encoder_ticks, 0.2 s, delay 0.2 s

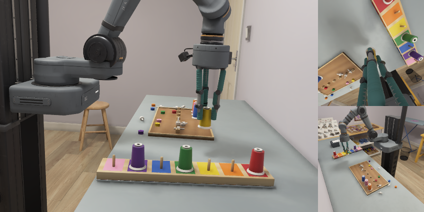R joints 4 7 17 114 -15 57 -35, 528 -74 128, 0 0 -100, 15 -99 0, 31. Torso joints 710. Base. Camera 431 -924 335, -5 97 -22, 100 6 5
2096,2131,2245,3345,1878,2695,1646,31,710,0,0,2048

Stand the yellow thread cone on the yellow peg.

2207,2164,2293,3262,1861,2731,1566,25,710,0,0,2048
